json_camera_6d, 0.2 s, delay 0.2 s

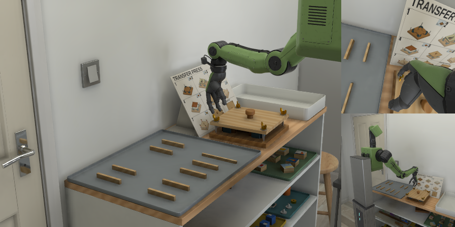R 194 -31 2044, 30 92 -26, -38 37 85, 45, tips 15 8 124, 21 96 125, 6 40 64, -12 92 122. Base. Camera 766, -2 -95 -31
{"arm": {"position": [0.194, -0.031, 2.044], "rotation": [-0.875, 0.154, -0.460, -0.382, 0.366, 0.849], "gripper": 0.045, "thumb": [0.015, 0.008, 0.124], "index": [0.021, 0.096, 0.125], "middle": [0.006, 0.040, 0.064], "ring": [-0.012, 0.092, 0.122]}, "base": [0.000, 0.000, 0.000]}

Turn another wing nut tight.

{"arm": {"position": [0.214, -0.038, 2.031], "rotation": [-0.651, 0.229, -0.724, -0.604, 0.421, 0.676], "gripper": 0.045, "thumb": [0.015, 0.008, 0.124], "index": [0.021, 0.097, 0.125], "middle": [0.005, 0.040, 0.064], "ring": [-0.013, 0.092, 0.122]}, "base": [0.000, 0.000, 0.000]}
